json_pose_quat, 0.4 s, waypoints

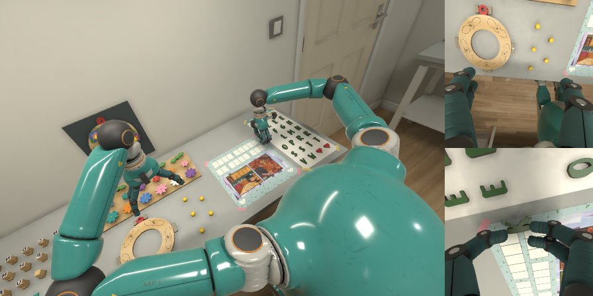R 529 -182 21, -2 0 -100, -98 21 2, 28, tips 0 -24 129, 12 22 131, -12 19 130. L 385 339 235, 0 -1 -100, 0 -100 1, 126, tips 0 75 145, 12 -74 147, -12 -74 147. Base. Camera -43 298 717, 66 -30 -69, -55 -82 -17
{"right": {"position": [0.529, -0.182, 0.021], "rotation": [0.007, 0.627, -0.779, -0.007], "gripper": 0.028, "thumb": [0.000, -0.024, 0.129], "index": [0.012, 0.022, 0.131], "middle": [-0.012, 0.019, 0.130]}, "left": {"position": [0.385, 0.339, 0.235], "rotation": [0.004, 1.000, 0.000, -0.001], "gripper": 0.126, "thumb": [0.000, 0.075, 0.145], "index": [0.012, -0.074, 0.147], "middle": [-0.012, -0.074, 0.147]}, "base": [0.000, 0.000, 0.000]}

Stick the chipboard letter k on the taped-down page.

{"right": {"position": [0.555, -0.150, 0.015], "rotation": [0.006, 0.624, -0.781, 0.000], "gripper": 0.024, "thumb": [0.000, -0.023, 0.128], "index": [0.012, 0.020, 0.130], "middle": [-0.012, 0.019, 0.129]}, "left": {"position": [0.384, 0.339, 0.235], "rotation": [0.001, 1.000, 0.000, 0.001]}}
